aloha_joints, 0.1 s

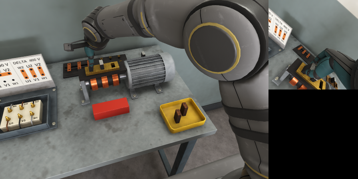R joints -33 28 -10 89 -16 26 41, 575 232 969, 5 13 -99, 100 -1 5, 11, tips 13 22 104, 12 55 105, 5 38 52. Torso joints 515. Base. Camera 42 239 1356, 66 -20 -72, -30 -95 -1
[-0.583, 0.482, -0.168, 1.546, -0.275, 0.453, 0.720, 0.14, 0.013, 0.022, 0.104, 0.012, 0.055, 0.105, 0.005, 0.038, 0.052, 0.515, 0.000, 0.000, 0.000]

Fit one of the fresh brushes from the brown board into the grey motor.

[-0.620, 0.550, -0.186, 1.439, -0.311, 0.576, 0.724, 0.00, 0.013, 0.033, 0.102, 0.014, 0.044, 0.102, 0.005, 0.038, 0.052, 0.515, 0.000, 0.000, 0.000]
